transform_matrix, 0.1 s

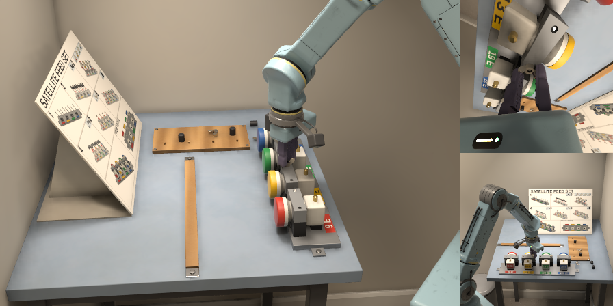R 532 45 92, 1 0 -100, 11 99 0, 19. Base. Camera -3 929 692, 53 -69 -49, -80 -61 -1
matrix: -0.994 0.112 0.006 0.532 0.112 0.994 0.002 0.045 -0.006 0.002 -1.000 0.092; gripper: 0.019
base: 0.000 0.000 0.000

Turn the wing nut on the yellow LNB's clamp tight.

matrix: -0.940 0.340 0.002 0.534 0.340 0.940 0.001 0.044 -0.001 0.001 -1.000 0.092
